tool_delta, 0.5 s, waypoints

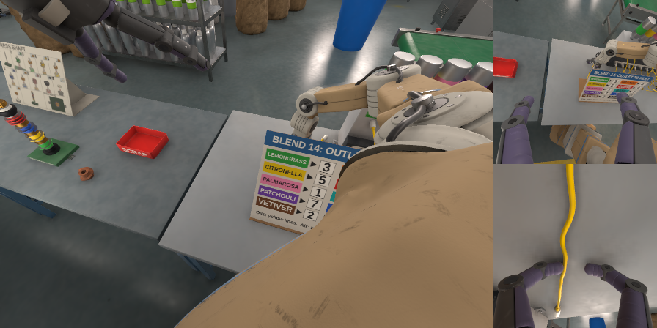R 223 649 545, 17 96 21, -78 0 63, 29, tips 0 -24 130, 0 21 130. L -132 147 287, 33 82 48, 94 -25 -22, 126, tips 0 75 146, 0 -74 147. Base. Head -45 52. Camera 648, 0 79 61, 100 0 0

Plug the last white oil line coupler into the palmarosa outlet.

R493500477500500500490t500506498i500493497 L500500500 B500500500
